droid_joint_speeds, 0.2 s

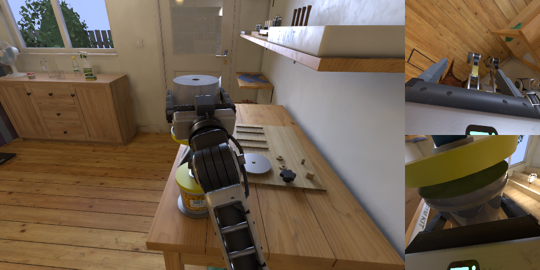R joints 19 -7 -14 129 -37 -50 17, 523 -194 343, 95 -23 23, 24 97 1, 108. L joints 109 57 -77 122 -65 107 -109, 328 209 278, 0 0 -100, 0 -100 0, 110. Torso joints 396. Base. Camera 125 -37 476, 80 -35 -48, -40 -92 0

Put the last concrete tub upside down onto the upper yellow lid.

[-0.24, 0.16, -0.07, -0.05, -0.20, 0.18, 0.36, 0.11, 0.00, 0.00, 0.00, 0.00, 0.00, 0.00, 0.00, 0.00, 0.002, 0.000, 0.000, 0.00]
